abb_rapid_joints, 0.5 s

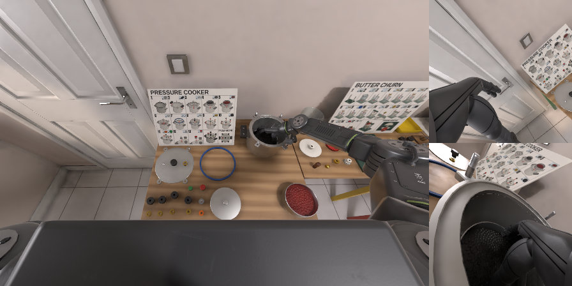R joints 59 50 -91 68 123 -33 -63, 544 -271 60, -2 6 -100, 60 80 4, 81, tips 12 -11 103, 18 91 103, 3 91 104, -10 90 102, -24 88 86. L joints 55 132 -30 118 124 -68 4, 304 442 543, 0 0 -100, -100 0 0, 81, tips 13 11 103, 20 -89 104, 5 -90 105, -9 -33 56, -18 -32 50. Torso joints 889. Base. Head 0 58. Camera 121 0 695, 53 0 -85, 0 -100 0
T_ROB_R: MoveAbsJ [58.8,50.3,-91.4,68.0,123.1,-33.3,-63.2], vmax, fine, tool0;
T_ROB_R: g_MoveTo 80.6;
T_ROB_R: Set_thumb [12.4,-11.5,102.8];
T_ROB_R: Set_index [18.0,90.7,103.4];
T_ROB_R: Set_middle [3.4,90.9,104.4];
T_ROB_R: Set_ring [-10.1,90.0,101.8];
T_ROB_R: Set_little [-23.6,88.2,85.5];
T_ROB_L: MoveAbsJ [55.0,131.6,-30.1,118.4,123.7,-67.8,3.9], vmax, fine, tool0;
T_ROB_L: g_MoveTo 80.6;
T_ROB_L: Set_thumb [12.7,10.6,103.2];
T_ROB_L: Set_index [19.9,-88.9,104.3];
T_ROB_L: Set_middle [5.3,-89.6,105.2];
T_ROB_L: Set_ring [-8.7,-33.3,55.7];
T_ROB_L: Set_little [-18.4,-32.4,50.5];
Set_torso [889.0];
Set_base [0.0,0.0,0.0];
Set_head [-0.1,58.0];

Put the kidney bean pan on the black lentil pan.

T_ROB_R: MoveAbsJ [68.6,57.9,-93.9,80.9,115.8,-36.6,-49.8], vmax, fine, tool0;
T_ROB_R: Set_thumb [12.5,-12.4,102.3];
T_ROB_R: Set_index [17.9,91.0,103.4];
T_ROB_R: Set_middle [3.4,91.6,104.2];
T_ROB_R: Set_ring [-10.1,91.7,101.2];
T_ROB_R: Set_little [-23.6,89.7,84.8];
T_ROB_L: MoveAbsJ [55.0,131.6,-30.1,118.4,123.8,-67.8,3.9], vmax, fine, tool0;
T_ROB_L: Set_thumb [12.7,10.4,103.3];
T_ROB_L: Set_index [19.9,-89.0,104.3];
T_ROB_L: Set_middle [5.4,-89.6,105.2];
T_ROB_L: Set_ring [-8.7,-33.4,56.2];
T_ROB_L: Set_little [-18.1,-32.3,50.6];
Set_base [0.0,-0.1,0.0];
